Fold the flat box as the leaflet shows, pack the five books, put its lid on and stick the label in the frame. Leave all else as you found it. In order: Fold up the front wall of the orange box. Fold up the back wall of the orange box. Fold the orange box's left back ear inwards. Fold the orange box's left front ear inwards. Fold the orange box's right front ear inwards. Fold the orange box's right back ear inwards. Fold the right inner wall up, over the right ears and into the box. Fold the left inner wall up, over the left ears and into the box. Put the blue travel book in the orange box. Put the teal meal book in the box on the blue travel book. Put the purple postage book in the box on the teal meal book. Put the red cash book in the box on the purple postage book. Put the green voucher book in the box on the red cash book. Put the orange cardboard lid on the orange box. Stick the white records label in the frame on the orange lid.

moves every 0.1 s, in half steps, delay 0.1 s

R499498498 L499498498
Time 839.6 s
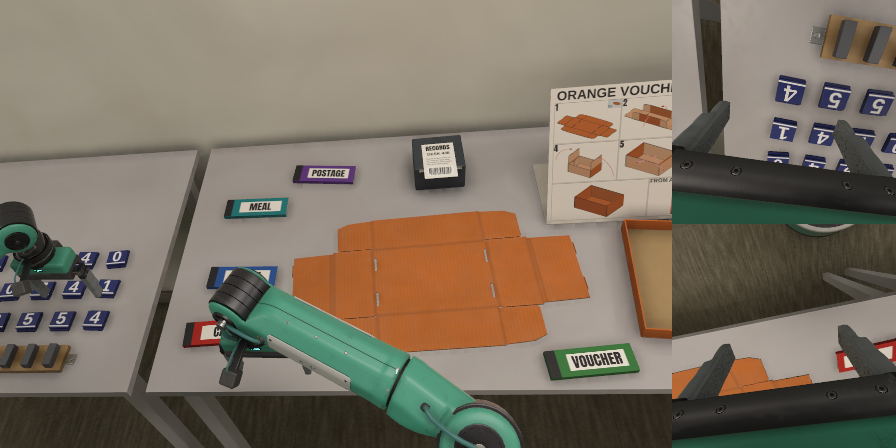C549 R444725364500600500400500509110e521684314 L331733418499600500400499508110e254693368

B501497499
B505491498
B511482496
B516472494
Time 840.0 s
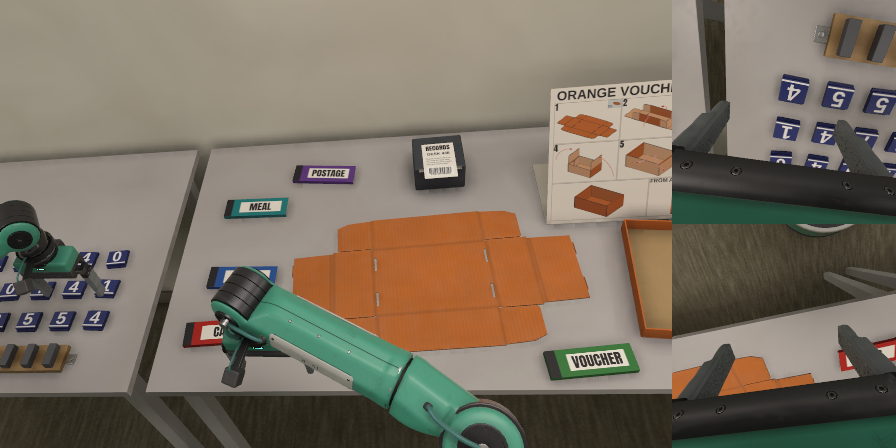C549 R446725365501600500400501509110e522684315 L334733419500600500400500508110e256693369

B521463491
B524456490
B528450488
B530446487
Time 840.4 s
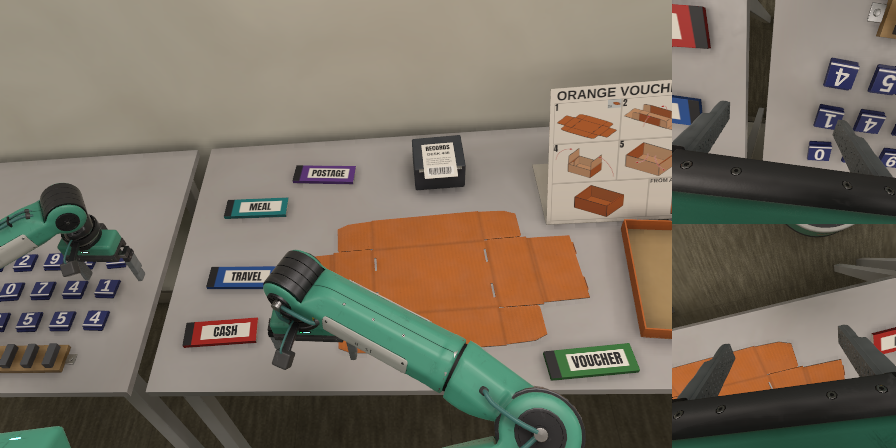C549 R470725372501600500401501512110e545684319 L359733429500600500401500512110e280693382

B532443486
B533441486
B533440486
B532442486
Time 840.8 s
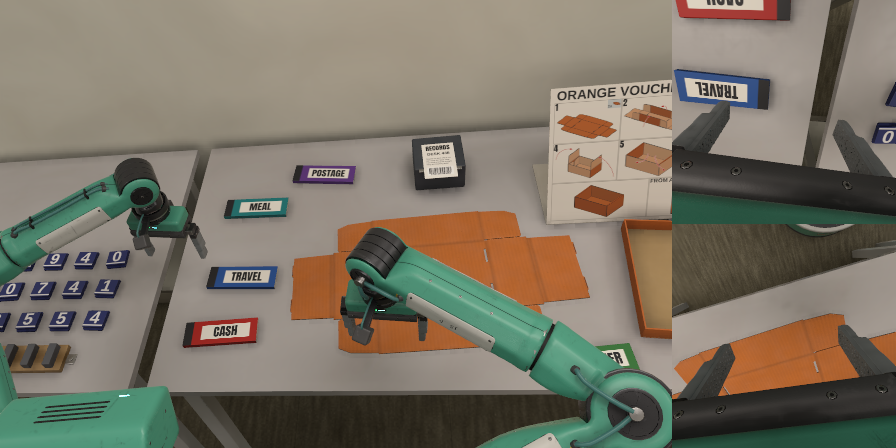C549 R497725379500600500401500516110e566684323 L388733440499600500401499515110e304693394

B530445487
B528449488
B525456490
B522462491
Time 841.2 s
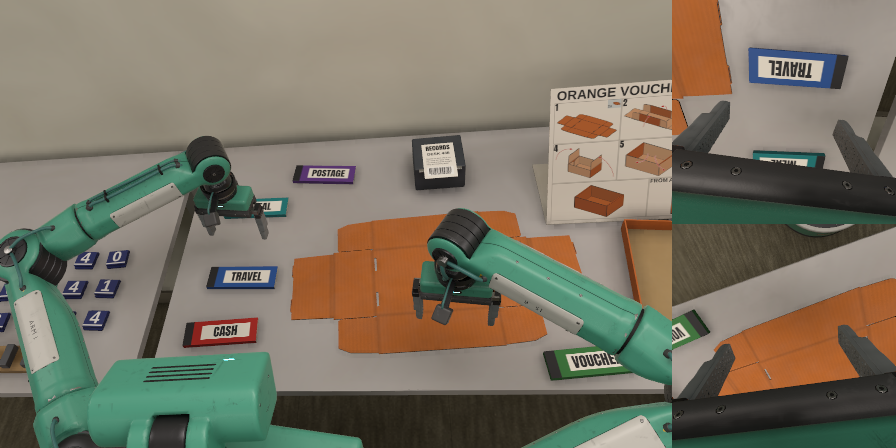C549 R529725385500600500402500520110e599684326 L423733450499600500402499519110e339692410

B517470493
B512479495
B507488497
hold
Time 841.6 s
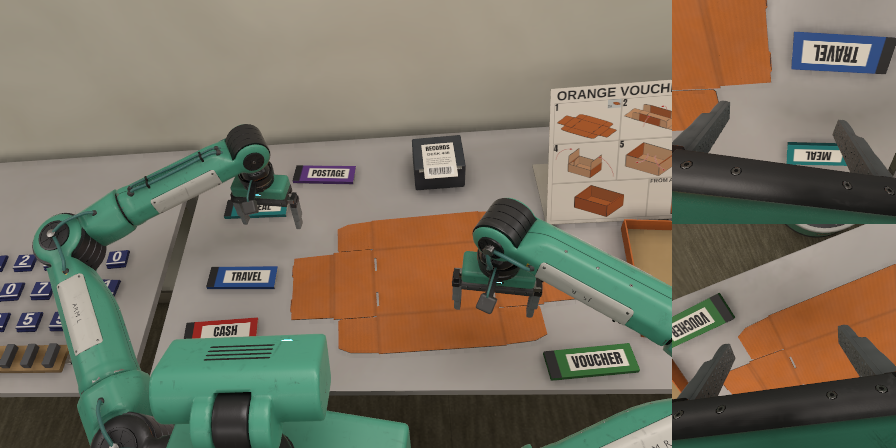C549 R540725387500600500402500522110e609684327 L435733454499600500402499521110e351693414

hold
hold
hold
hold
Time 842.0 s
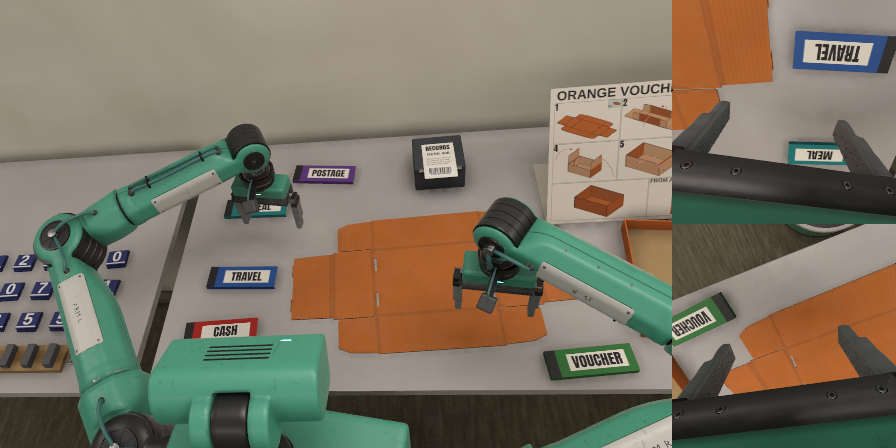C549 R540725387500600500402500522110e610684327 L435733454500600500402499521110e352693415

R507512554500492500500 L537504463500526500500
R513524609500484500496e478502568 L572508428501550502497
R519534635500480500500e468502582 L591514414501560502500
R517534633502480499500e465504582 L591514414500560500500
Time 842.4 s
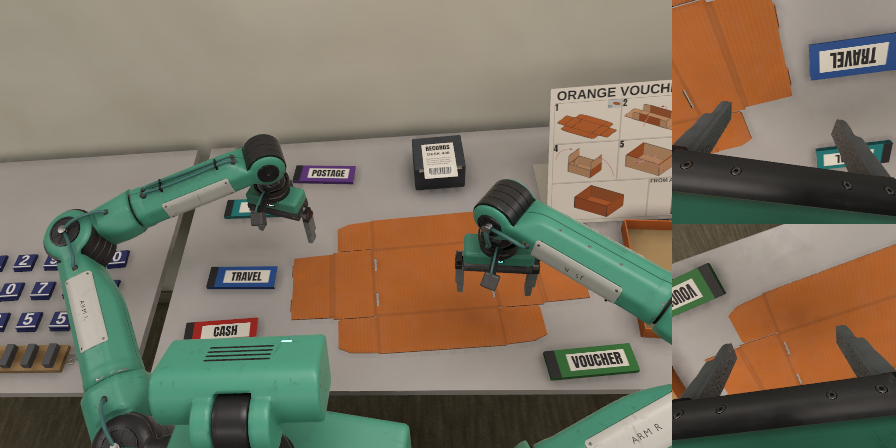C549 R542729402500600499401500514106e608684334 L445735445499600501410498543107e356693417

R516530631503480500500e461508583 L590510413500562500500
R515528623503482500500e460510578 L588510414501562502496
R509518577502488499500 L588512414501560502500
R503504528502496499497 L589510415500560500500
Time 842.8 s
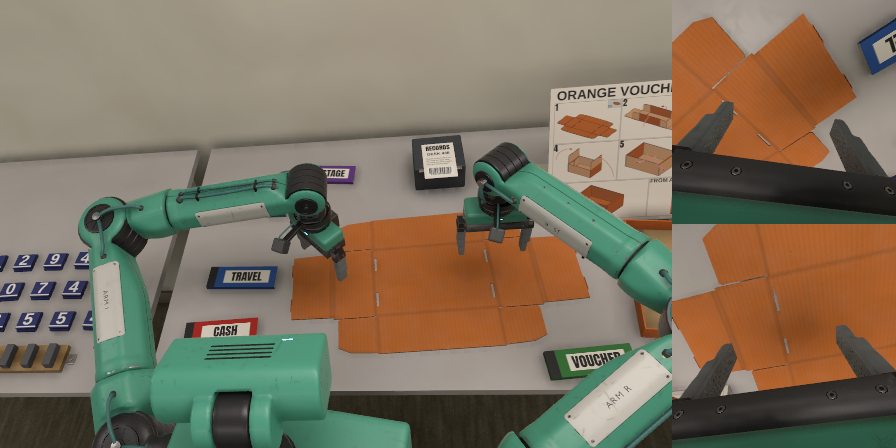C549 R546736428500600499400500501106e600685351 L465738427498600502438497578103e371692422

R500496500503498500497 L590510413500560500500e592502515
R499494496503500500500 L588512414502560499497e596500510
R499498498 L588512414502560499500e601506506
L581512421502556499500e597508501
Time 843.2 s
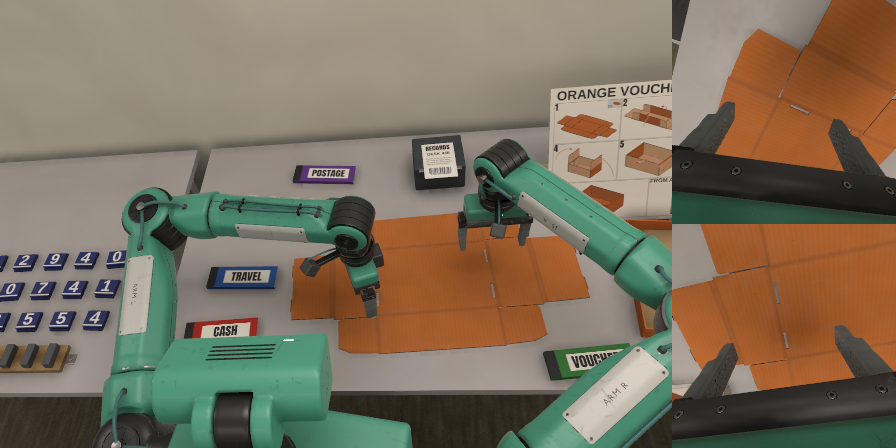C549 R546736429500600500400500500103e599686353 L486741406499600504484496599100e396692425

L551506451499536498500
L517500483499512498500
hold
hold
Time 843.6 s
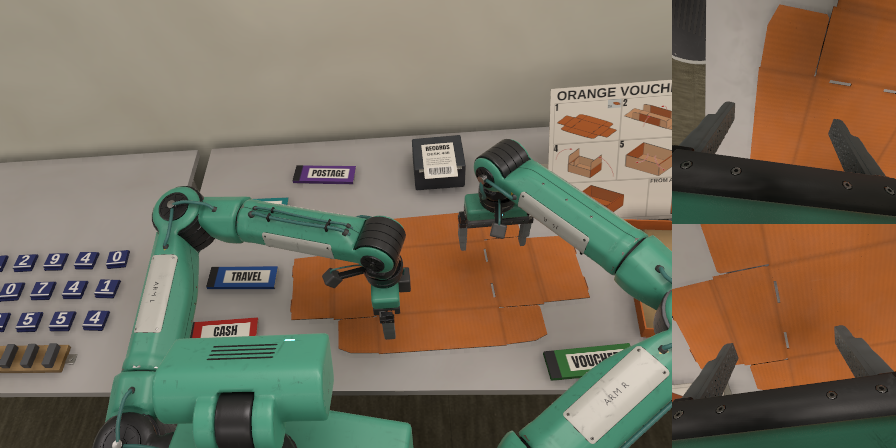C549 R546736430500600500400500500103e599686353 L493742400500600504500496600100e404693425

hold
hold
R498496497 L498498497
L496496498
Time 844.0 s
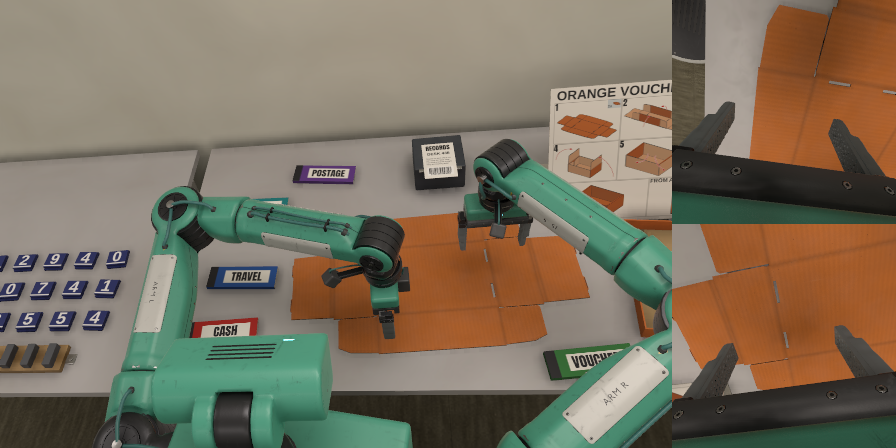C549 R546736429500600500400500500103e599686353 L493742400500600504499496600100e404693425

R496496498 L496496498
hold
hold
hold
R472524506 L515544504
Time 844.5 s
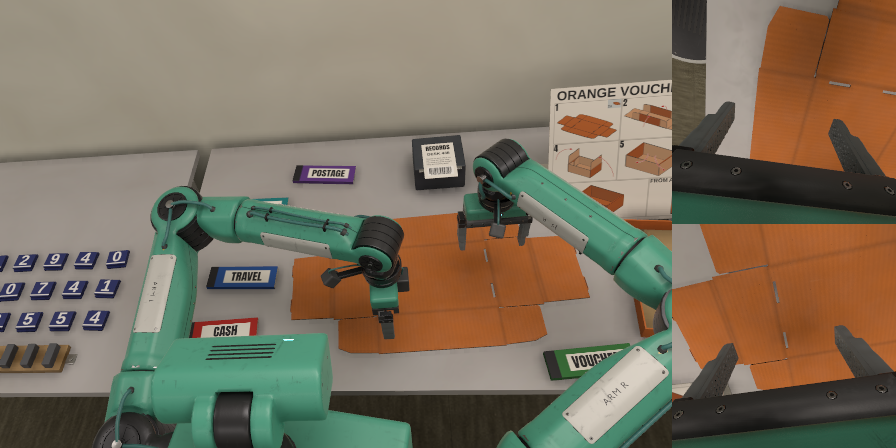C549 R546736429500600500400500500103e599686353 L493742400500600504499496600100e404693425

R447552512 L530588508
R436566517 L523598508500498500500
R439566515 L508578504e512538503
R450580506e477526539 L499558498
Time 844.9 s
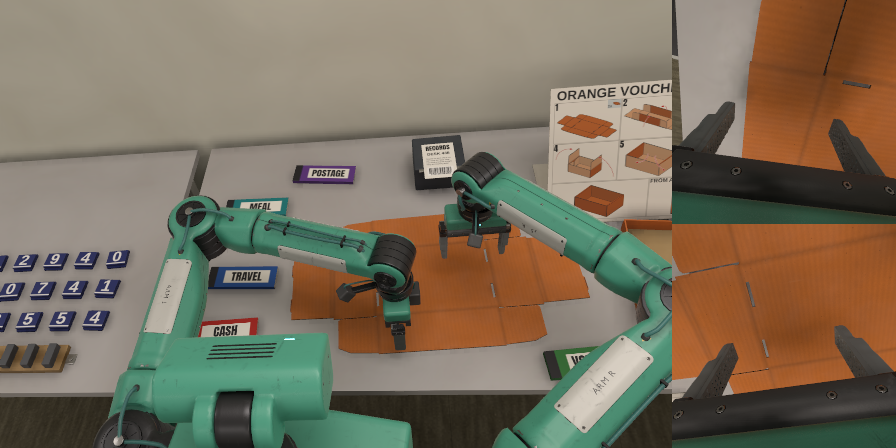C549 R535748433500600500400500500103e594690362 L498760402500600504498496600100e409702426

R466596500e485536531 L498542497
R484594499e494538519 L499524498
R494578499
R497544500
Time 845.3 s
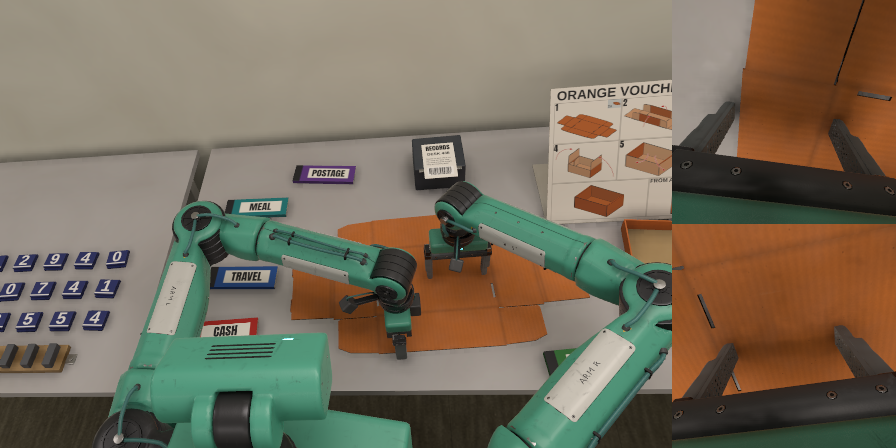C549 R530766433500600500400500500103e592696366 L497766402500600504499496600100e409705426

L497500500
hold
hold
L499502516
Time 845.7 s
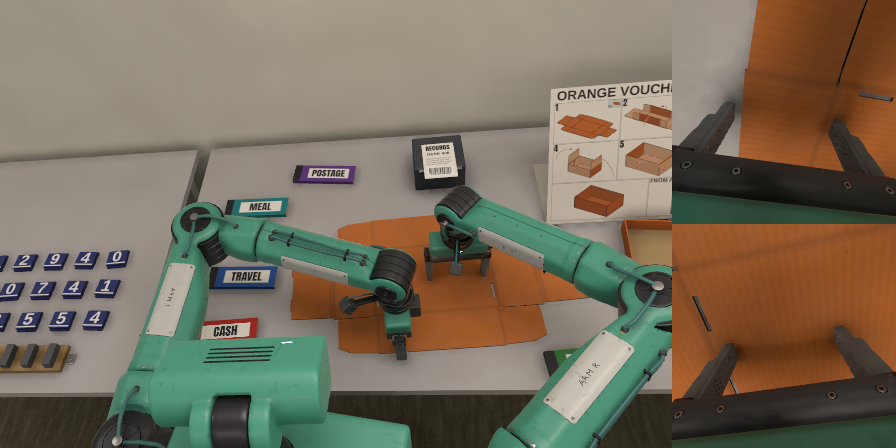C549 R530766433500600501400500500103e592696366 L497766401500600504498496600100e409705426

L499500526
L499494523
L500490510
L500490497
